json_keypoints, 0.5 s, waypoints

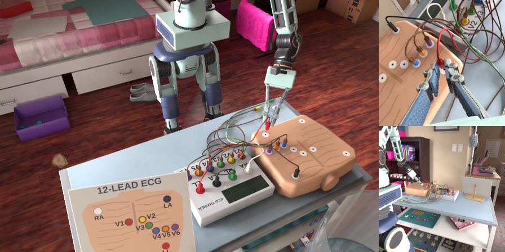R 577 49 144, 43 -44 -78, -70 -71 1, 13. Base. Camera 1157 -542 860, -65 31 -69, 43 90 0
{"arm": {"points": [525.4, 102.2, 238.5, 588.9, 60.7, 144.1, 565.5, 37.2, 144.6]}, "base": [0.0, 0.0, 0.000]}

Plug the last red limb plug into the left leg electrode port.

{"arm": {"points": [524.6, 101.8, 229.3, 582.8, 56.7, 134.0, 568.6, 42.4, 134.2]}, "base": [-0.1, 0.0, 0.000]}
